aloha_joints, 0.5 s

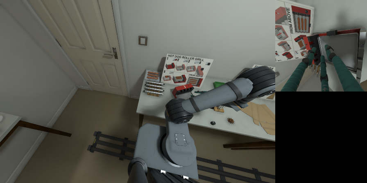R joints -6 75 43 116 -102 -53 -80, 508 -224 986, 58 26 -77, -35 -78 -52, 40. Torso joints 855. Base. Camera 8 183 1676, 53 11 -84, 20 -98 0
[-0.103, 1.314, 0.753, 2.017, -1.789, -0.920, -1.395, 0.31, 0.855, 0.000, 0.000, 0.000]

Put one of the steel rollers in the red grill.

[-0.286, 1.478, 0.681, 2.308, -1.441, -0.877, -1.166, 0.36, 0.854, 0.000, 0.000, 0.000]
